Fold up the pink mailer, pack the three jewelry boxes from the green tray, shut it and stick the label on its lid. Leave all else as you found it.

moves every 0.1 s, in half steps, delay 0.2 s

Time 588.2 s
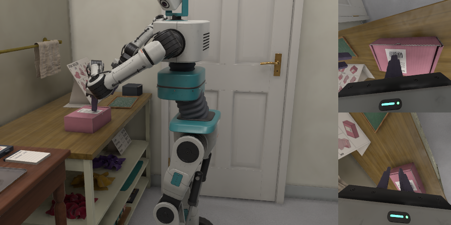C515 R418603744451587511555540427030e489513793 L404621710485590540479537410000e432569611

L502510496
L502512496
hold
hold
L493494501
L482480504
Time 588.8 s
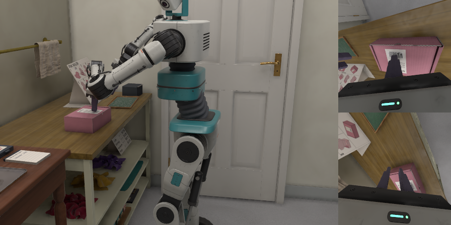C515 R418603744451587511554540427030e489513793 L404621710484590541479538410000e432569610

L460480511
L450496512
L465516506
L487524500
L497518496e500502496
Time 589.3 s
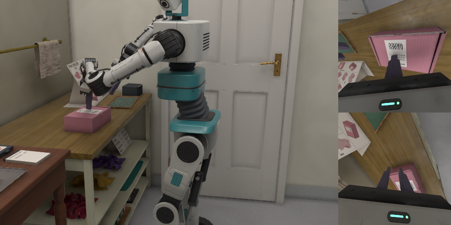C515 R418603744451587512554540427030e489513793 L396619712485590540479537410000e431566614

hold
hold
hold
L499478493497498501530
L500448487497498501540
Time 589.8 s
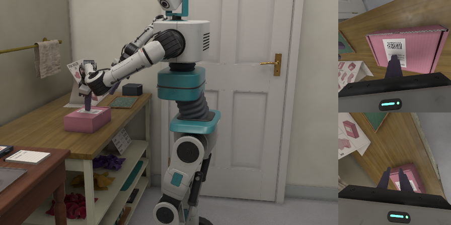C515 R418603744451587512554540427030e489513793 L395620712485590541479538410000e430566614

L505440462495500504540
L508454430491500509540
L508468413490498510540
L508474409488498510539e499482429
L511476408486498509500e502480433
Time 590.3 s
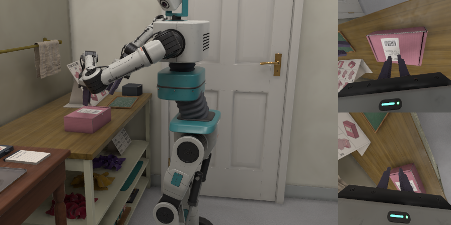C515 R418603744451587511555540427030e489513793 L396609701480591536478532408032e429563607

L511476408487498511500e506480433
L509478412488498510500
L509480416489498508500
L506482429489498508500
L506486442490498506500
